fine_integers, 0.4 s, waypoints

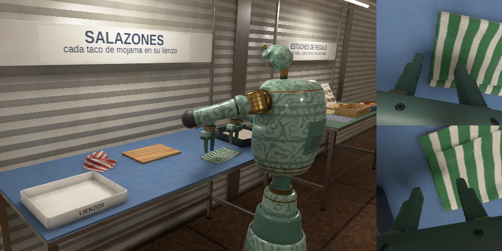R 408 -83 65, 0 2 -100, -5 100 2, 46. L 394 164 66, 0 -1 -100, 6 -100 1, 43. Base. Camera -795 1474 643, 70 -67 -24, -69 -73 2
40828,-8293,6504,736,-31371,-334,4645,39373,16409,6555,31256,875,34,4349,0,0,0

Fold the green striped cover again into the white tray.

40988,-7707,1488,1337,-31389,-767,4345,39013,15560,1477,30910,1358,76,4349,3,-17,-3
